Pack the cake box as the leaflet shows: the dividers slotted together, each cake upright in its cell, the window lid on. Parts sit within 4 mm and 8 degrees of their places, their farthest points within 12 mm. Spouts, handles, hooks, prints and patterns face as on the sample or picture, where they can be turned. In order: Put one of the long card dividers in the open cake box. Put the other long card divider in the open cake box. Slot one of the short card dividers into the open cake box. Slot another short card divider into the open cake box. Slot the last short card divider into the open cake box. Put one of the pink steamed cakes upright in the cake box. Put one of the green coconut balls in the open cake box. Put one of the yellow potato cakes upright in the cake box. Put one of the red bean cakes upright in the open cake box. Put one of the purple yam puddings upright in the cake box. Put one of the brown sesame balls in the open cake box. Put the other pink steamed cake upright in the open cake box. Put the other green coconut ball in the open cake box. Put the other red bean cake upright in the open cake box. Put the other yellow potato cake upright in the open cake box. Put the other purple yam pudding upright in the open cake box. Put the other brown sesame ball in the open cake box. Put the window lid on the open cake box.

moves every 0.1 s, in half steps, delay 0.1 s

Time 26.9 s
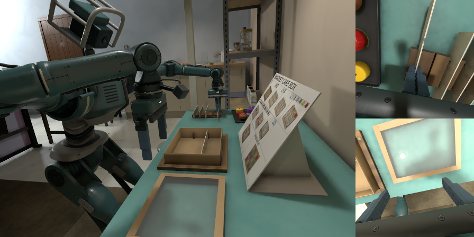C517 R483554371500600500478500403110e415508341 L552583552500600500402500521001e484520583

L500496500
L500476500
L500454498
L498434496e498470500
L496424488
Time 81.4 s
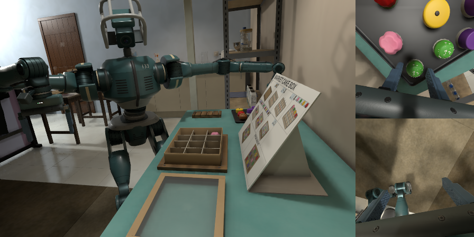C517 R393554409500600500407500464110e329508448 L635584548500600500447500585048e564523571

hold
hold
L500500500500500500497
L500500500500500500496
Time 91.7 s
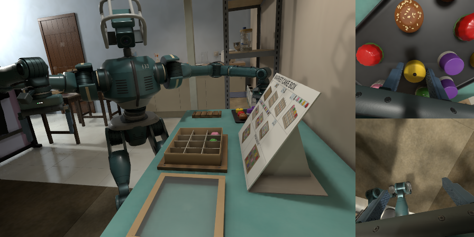C517 R393554409500600500407500464110e329508448 L611588536500600500447500584044e556528586

hold
L500500500500500500497
hold
hold
L500500500500500500497
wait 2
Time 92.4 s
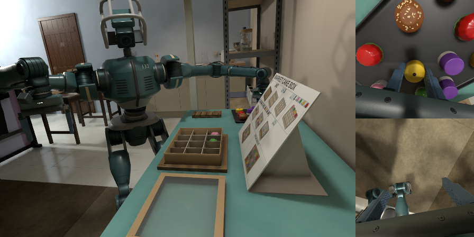C517 R393554409500600500407500464110e329508448 L611588536500600500447500584039e556528586

hold
L500500500500500500497
L500500500500500500496
hold
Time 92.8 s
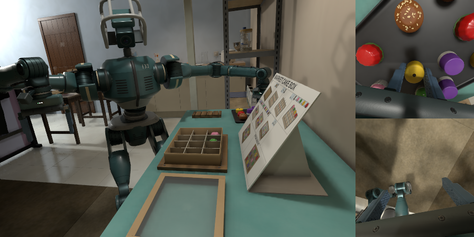C517 R393554409500600500407500464110e329508448 L611588536500600500447500585037e556528586

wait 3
L500498500500500500497
L500498500500500500496
L500498500500500500508
hold
L500498500500500500508
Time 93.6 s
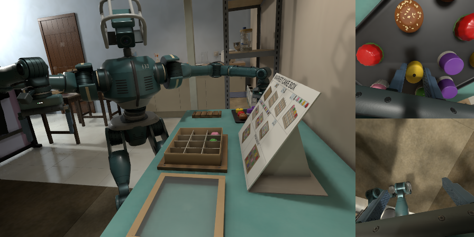C517 R393554409500600500407500464110e329508448 L611587536500600500447500585034e556528586

hold
hold
hold
L500498500
hold
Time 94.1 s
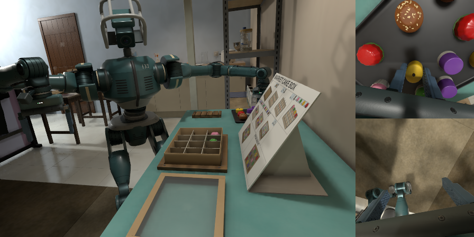C517 R393554409500600500407500464110e329508448 L611587536500600500447500585033e556528586

hold
hold
L500476500
L500450498
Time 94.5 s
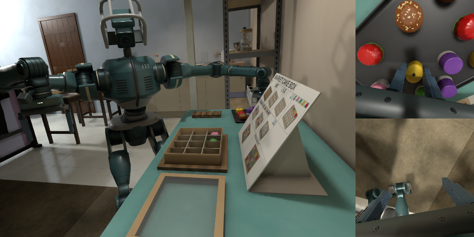C517 R393554409500600500407500464110e329508448 L611587536500600500447500585033e556528586

L498430492
L496422478e510502484
L491428450
L485440420
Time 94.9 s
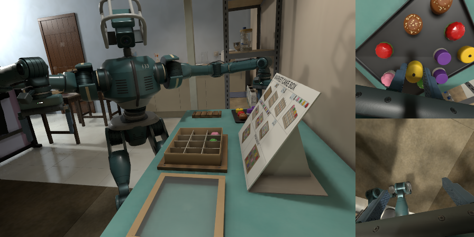C517 R393554409500600500407500464110e329508448 L611572533500600500446500584033e556528585

L481452404500502500500
L479456402
L475458402
L467460402
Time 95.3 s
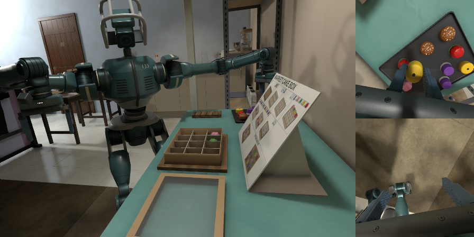C517 R393554409500600500407500464110e329508448 L607561513500600500447500585033e563523574

L453466405500502500500
L439474411
L427482423
L417490429498502502500
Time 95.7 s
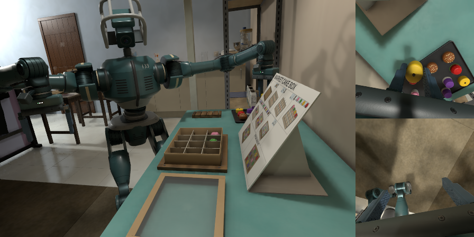C517 R393554409500600500407500464110e329508448 L596554494501600501448500585033e567518562

L409498437
L407502441500502502500
L407506437
L411510433e505484446
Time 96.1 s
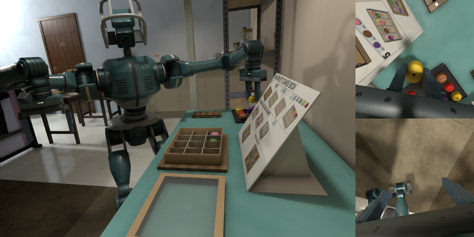C517 R393554409500600500407500464110e329508448 L577554480501600500449500586033e569516554

L417516431500502502500e503482440
L419518427e499480428
L423524423
L425526421498502500500
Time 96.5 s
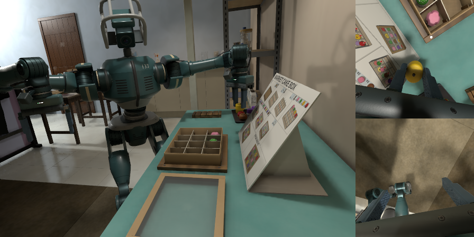C517 R393554409500600500407500464110e329508448 L559557465500600501450499587033e569512541

L427526421
L429528421
L429528419500502500500
L429528419e467496410
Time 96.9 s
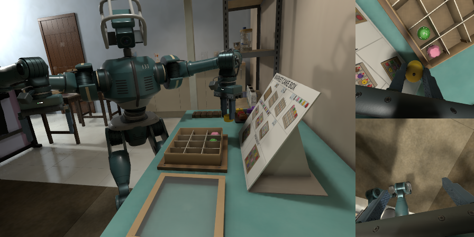C517 R393554409500600500407500464110e329508448 L543563448501600501451500587033e566511522

L431534421
L435538427498502500500
L447538441
L462528458
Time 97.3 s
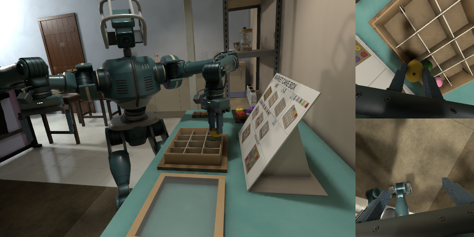C517 R393554409500600500407500464110e329508448 L529571432501600501452500588033e558512503

L482516478
hold
hold
hold
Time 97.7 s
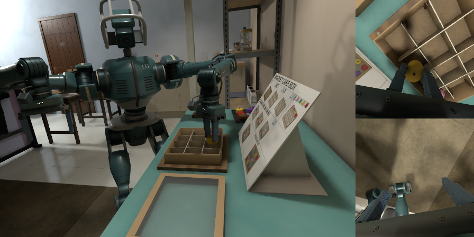C517 R393554409500600500407500463110e329508448 L525574428501600500452500588033e554514496

hold
hold
hold
L500498502
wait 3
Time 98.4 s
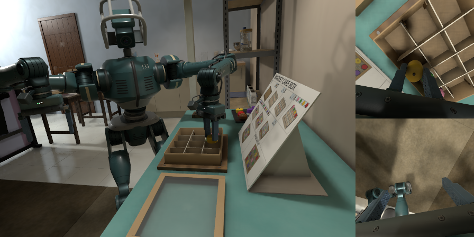C517 R393554409500600500407500464110e329508448 L525573428501600500452500588033e555514497

L500512500500496502500
L498528498500494502500
L498544498
L498552500500498500500e498516496
L500548502
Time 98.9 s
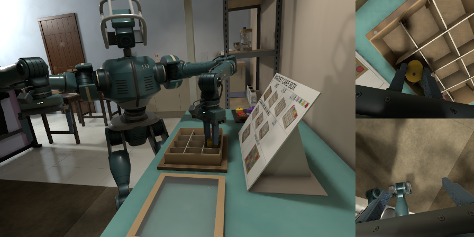C517 R393554409500600500407500464110e329508448 L525579428500600500450500586033e555517496

L500536500498500500510
L500520500498500500509
hold
hold
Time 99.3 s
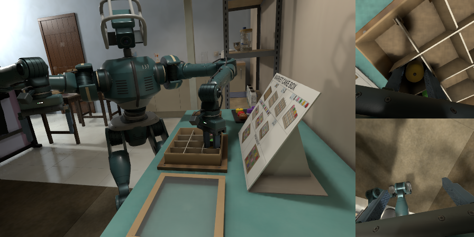C517 R393554409500600500407500464110e329508448 L525586428500600500449500586042e554520496

L500500500
L500492500
L500484500
L500484500
hold
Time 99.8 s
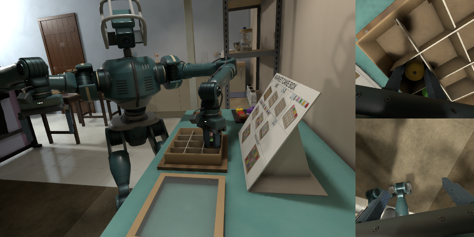C517 R393554409500600500407500464110e329508448 L525584428500600499449500586042e555519496

hold
hold
L500488500
L500472500
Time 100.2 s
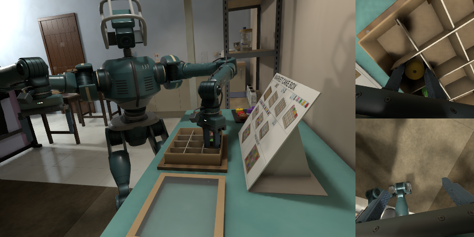C517 R393554409500600500407500464110e329508448 L525584428500600500449500586042e555519496

L500452498
L504444506502500500512
L524454538500504500500
L545472575500506500500e543484573
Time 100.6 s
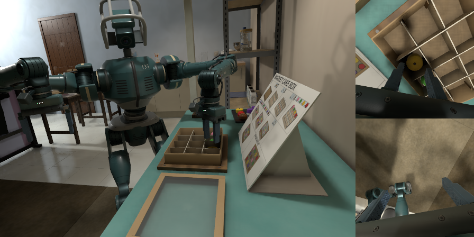C517 R393554409500600500407500464110e329508448 L526574429500600500450500586048e555515497

L557482595500506500500e549488595
L559486599502508500500e545496603
L561486597502508500500e537502604
L563488593500508500500e527504602
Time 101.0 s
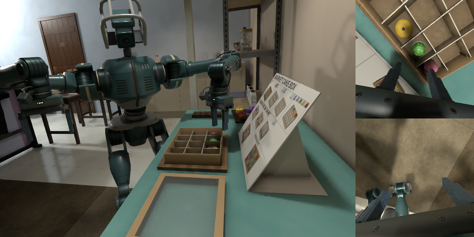C517 R393554409500600500407500464110e329508448 L538570449500600500454500589054e565513516

L567492593502508500500
L571494591502506500500
L575496587500506500500
L577500583
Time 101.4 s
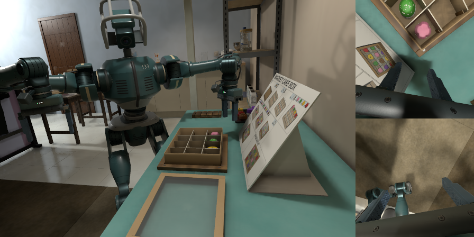C517 R393554409500600500407500464110e329508448 L552568468500600500459500591054e569515539

L579502579502504500500
L581502577502504498500
L587502575502504498500
L591500571500504498500
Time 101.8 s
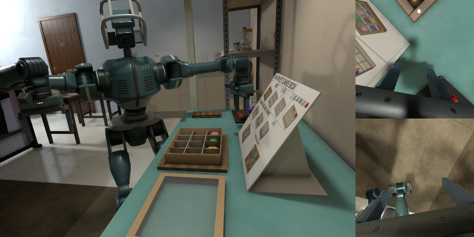C517 R393554409500600500407500464110e329508448 L569569485500600500462500592054e568519558

L595498565500506500500
L595496563
L599492559502504498500
L601492555502504498500
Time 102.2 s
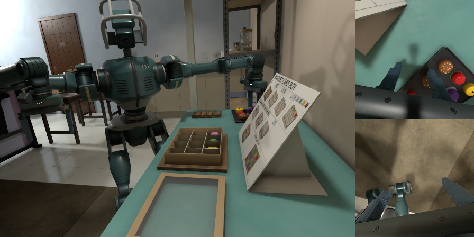C517 R393554409500600500407500464110e329508448 L589568499499600500465500594054e565522569

L601492553502504498500
L601496553500504498500
L595510549500504498500
L584526543500504498500
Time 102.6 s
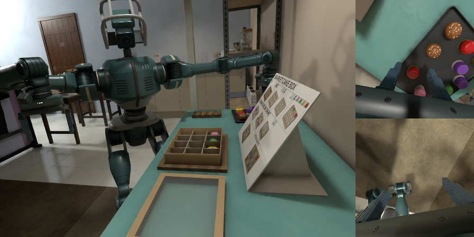C517 R393554409500600500407500464110e329508448 L611567511499600500468500595054e565522570

L552540527502504498500
L522544510500504498500
L504530500
hold
